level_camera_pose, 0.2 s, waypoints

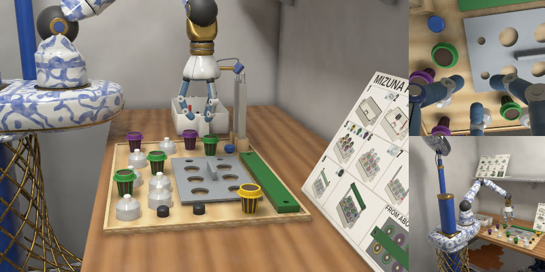R -5 257 1083, 0 100 0, -48 0 -88, 36, tips 0 -26 146, 23 13 147, -23 13 147. Base. Camera 394, 0 28 96, 100 0 0
R499564521500600500452500412036t500500500i500500500m500500500 B500500500

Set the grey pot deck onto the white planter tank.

R500565516500600500439500421036
